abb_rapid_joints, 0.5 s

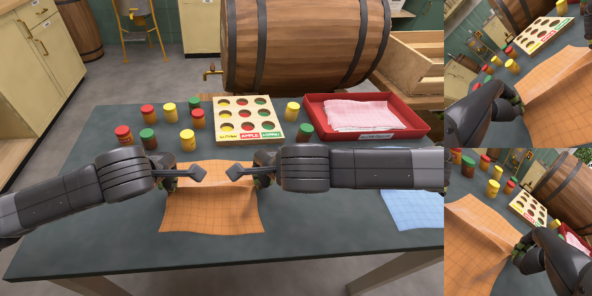R joints 84 45 -89 132 -137 85 -94, 419 -116 56, 1 3 -100, 100 4 1, 0, tips 16 39 123, 22 53 125, 4 54 125, -12 48 122, -27 50 110. L joints 61 38 -64 131 34 -99 72, 420 101 57, 0 -3 -100, -100 5 0, 0, tips 15 -42 125, 20 -54 127, 2 -48 125, -13 -47 122, -28 -49 109. Torso joints 244. Base. Head -3 42. Camera 118 -5 512, 68 -4 -73, -5 -100 0
T_ROB_R: MoveAbsJ [84.1,45.2,-89.3,131.7,-137.5,85.1,-93.8], vmax, fine, tool0;
T_ROB_R: g_MoveTo 0.0;
T_ROB_R: Set_thumb [15.8,39.0,123.2];
T_ROB_R: Set_index [21.7,53.0,125.3];
T_ROB_R: Set_middle [4.2,54.4,124.9];
T_ROB_R: Set_ring [-12.4,48.1,121.8];
T_ROB_R: Set_little [-27.5,50.2,109.5];
T_ROB_L: MoveAbsJ [60.6,37.7,-63.6,130.6,34.4,-98.9,71.9], vmax, fine, tool0;
T_ROB_L: g_MoveTo 0.0;
T_ROB_L: Set_thumb [15.1,-42.3,124.9];
T_ROB_L: Set_index [20.5,-54.2,126.7];
T_ROB_L: Set_middle [2.1,-47.6,125.2];
T_ROB_L: Set_ring [-12.6,-46.8,121.7];
T_ROB_L: Set_little [-28.0,-49.5,108.8];
Set_torso [244.0];
Set_base [0.0,0.0,0.0];
Set_head [-3.0,42.1];

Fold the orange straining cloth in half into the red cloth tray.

T_ROB_R: MoveAbsJ [87.2,45.4,-86.7,132.1,-132.5,86.8,-95.1], vmax, fine, tool0;
T_ROB_R: Set_thumb [19.2,67.2,109.0];
T_ROB_R: Set_index [19.4,36.4,118.0];
T_ROB_R: Set_middle [4.4,45.8,120.6];
T_ROB_R: Set_little [-27.3,50.6,109.5];
T_ROB_L: MoveAbsJ [63.5,36.9,-60.8,131.0,38.5,-102.0,71.3], vmax, fine, tool0;
T_ROB_L: Set_thumb [19.3,-75.7,107.5];
T_ROB_L: Set_index [19.4,-31.9,116.2];
T_ROB_L: Set_middle [4.5,-40.1,121.0];
T_ROB_L: Set_ring [-12.6,-47.6,121.7];
T_ROB_L: Set_little [-27.8,-50.2,109.2];
Set_base [0.0,0.1,0.0];
